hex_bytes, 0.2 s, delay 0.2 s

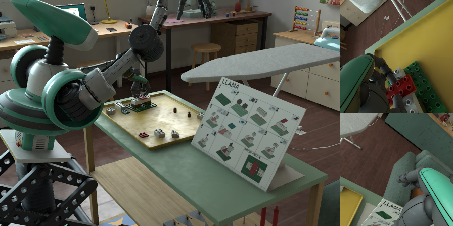R 85 270 1609, -1 100 0, 88 0 47, 96, tips 15 -12 123, 21 106 124, 4 106 125, -13 107 122, -28 104 102. L -142 723 1935, -2 100 1, -74 -1 -67, 12, tips 17 -29 105, 18 -66 108, 6 -45 63, -10 -43 56, -22 -41 51. Base. Camera 1536, 0 38 92, 100 0 0

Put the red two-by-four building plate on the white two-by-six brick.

8008008008008008000008008008008008008008008008008008008008008008008008047A7800800800FFF800800800800800800800800800800800800800800800800800800
